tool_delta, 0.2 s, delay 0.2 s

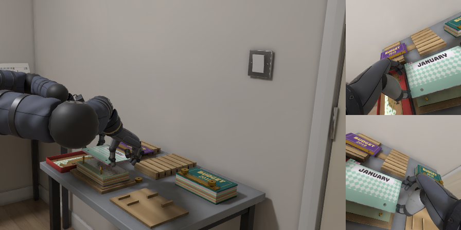R -141 393 1087, -13 98 16, 84 2 55, 50, tips 15 14 124, 24 79 126, 6 79 125, -10 40 66, -21 39 59. L -273 393 1240, 15 98 -15, -66 -2 -75, 50, tips 15 -15 124, 24 -80 125, 6 -79 125, -10 -40 66, -22 -39 60. Base. Camera 482, 1 21 98, 100 -4 0

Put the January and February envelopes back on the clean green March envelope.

R503499504500501500502t507499500i500500499m500500500r500500499l500500500 L502501503500500500501t507501500i501500500m500500500r500500500l500500500
